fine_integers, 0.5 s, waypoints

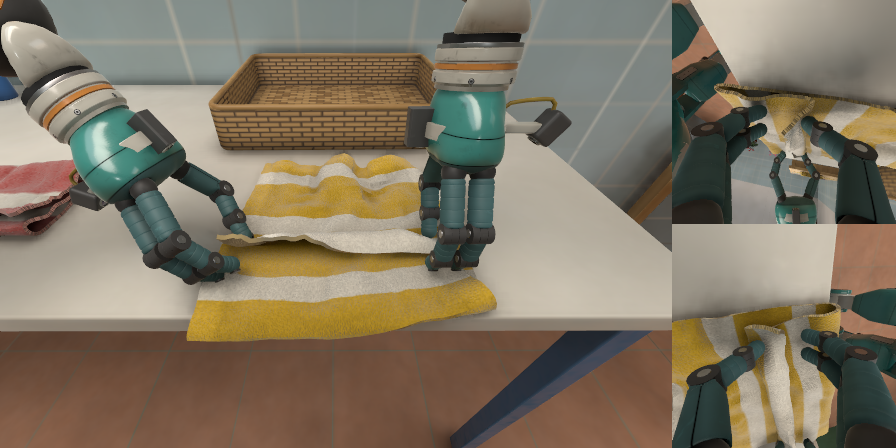R 403 -107 33, -20 -1 -98, -98 0 20, 39, tips 0 -30 145, 12 27 147, -12 27 146. L 393 109 34, -19 -58 -79, 98 -11 -15, 37, tips 0 28 146, 12 -27 147, -12 -27 147. Base. Head 0 42. Camera 192 0 248, 74 0 -67, 0 -100 0
40262,-10704,3290,21185,-21071,-2022,3949,0,-3000,14509,1151,2651,14666,-1152,2667,14647,39277,10937,3445,19729,18602,-8086,3733,0,2784,14571,1152,-2660,14688,-1152,-2658,14662,0,0,0,4,7347

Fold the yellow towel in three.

40282,-10707,3371,21258,-21147,-1900,4682,0,-3445,14517,1152,2952,14663,-1152,2978,14644,39285,10936,3444,19610,18569,-8006,4349,0,3086,14570,1152,-3045,14685,-1151,-2960,14660,-27,1,0,4,7339
